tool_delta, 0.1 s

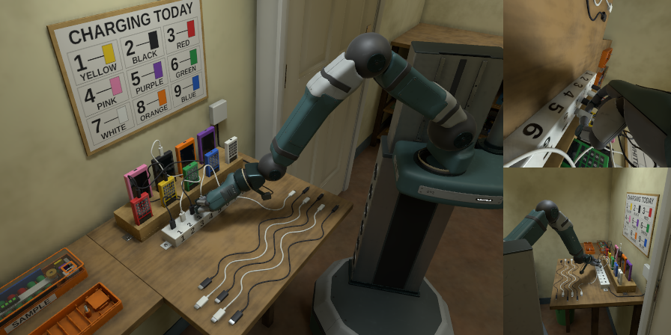R -146 695 798, -72 50 49, -54 4 -84, 4, tips 19 33 107, 19 58 108, 6 45 63. Base. Camera 749, 0 59 81, 100 0 0

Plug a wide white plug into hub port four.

R504499503500500500496t502519489i504481488m500501500 B500500500
